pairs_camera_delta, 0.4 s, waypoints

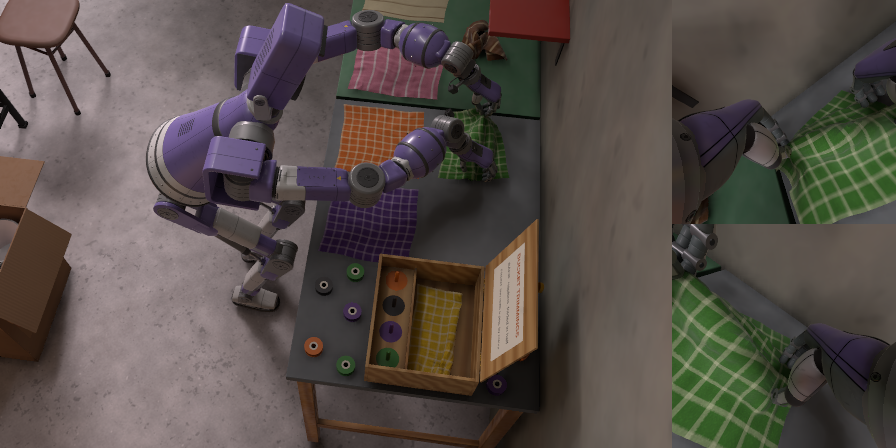R 408 -158 2129, 1 49 87, 99 15 -9, 44, tips 15 17 124, 21 76 125, 4 76 126, -13 77 122. L 435 -331 2158, 0 49 87, -98 -17 10, 0, tips 17 -47 121, 19 -58 125, 4 -54 124, -12 -51 121. Base. Camera 2583, -1 -49 -87

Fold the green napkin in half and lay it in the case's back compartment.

R: position x=+0 y=+2 z=+3 grip=+1 thumb thumb_x=-1 thumb_y=-1 thumb_z=+0 index index_x=+0 index_y=+0 index_z=+0 middle middle_x=+0 middle_y=+0 middle_z=+0 ring ring_x=+0 ring_y=+0 ring_z=+0 | L: position x=+0 y=+0 z=+0 thumb thumb_x=+3 thumb_y=-23 thumb_z=-12 index index_x=+1 index_y=+20 index_z=-9 middle middle_x=+0 middle_y=+7 middle_z=-3 ring ring_x=+0 ring_y=+0 ring_z=+0
